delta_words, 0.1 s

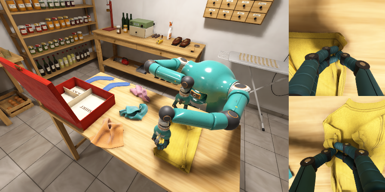R 263 642 640, 0 100 1, 86 0 -52, 0, tips 0 -10 145, 12 3 146, -12 2 147. L 115 674 406, -3 100 -8, -86 1 51, 0, tips 0 5 146, 12 -4 147, -12 -5 145. Base. Camera 714, 3 63 78, 100 -5 0

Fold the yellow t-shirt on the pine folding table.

R right 8 near 5 cw 3 open 1t500526484i500481489m500479487 L right 3 near 1t500472482i500523487m500519490 B500500500
